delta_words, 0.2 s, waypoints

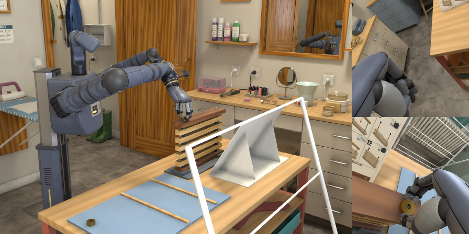R 34 429 1581, 0 100 1, 61 1 -79, 21, tips 14 29 124, 24 65 125, 6 64 125, -10 43 56, -22 41 51. L -29 413 2176, 3 100 -1, -99 3 17, 0, tips 21 -44 80, 17 -47 124, 6 -44 74, -10 -40 66, -22 -39 60. Base. Camera 687, 0 26 97, 100 0 0

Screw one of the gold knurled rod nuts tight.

R right 1 up 1 away 1 tipnear 1 cw 20 close 15t501504499i499497499m500497499r500500500l501499501 L right 0t500500500i499499500m500501501r500500500l500500500 B500500500
